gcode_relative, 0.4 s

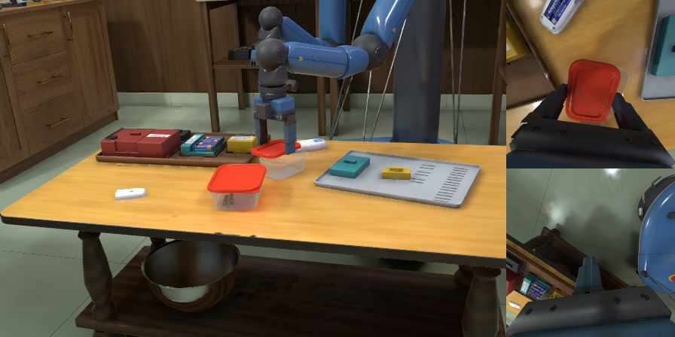R 409 -146 105, 21 4 -98, -98 0 -21, 0. L 616 271 70, 0 0 -100, -27 96 0, 83. Base. Camera 1266 1385 505, -43 -83 -36, -87 48 -6

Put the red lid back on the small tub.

T2 G91 G1 X-4.0 Y20.8 Z-16.1 A-0.3 B0.6 C0.0 S73.5
